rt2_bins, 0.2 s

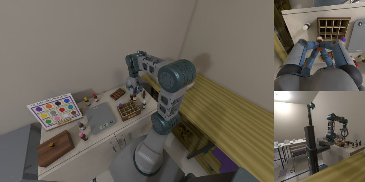R 423 -175 186, 0 -1 -100, 81 58 0, 11, tips 0 -15 156, 16 0 157, 0 16 157, -15 0 157. Base. Camera 5 114 711, 56 -42 -71, -60 -80 0

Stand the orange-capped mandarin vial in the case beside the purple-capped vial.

0 136 162 120 128 128 128 255 128 128 128 128 128 128 128 128 128 128 128 128 128 128 128
